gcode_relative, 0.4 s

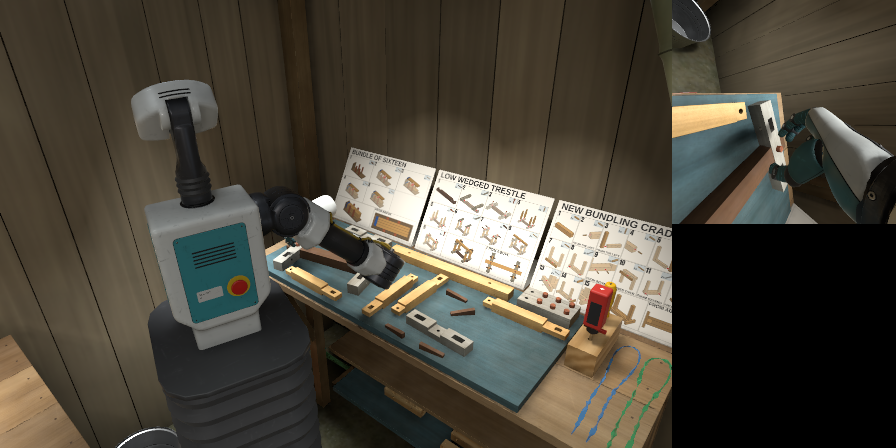R 460 -362 118, 44 -31 -84, 56 83 -2, 44, tips 15 18 124, 24 77 125, 6 77 125, -10 40 66, -21 39 60. Base. Camera -949 99 960, 82 -34 -47, -42 -91 -7

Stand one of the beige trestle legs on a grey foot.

G91 G1 X-2.5 Y-1.9 Z0.4 A0.1 B-0.2 C0.0 S43.8
M100 (base) -42.1 -23.8 -10.1
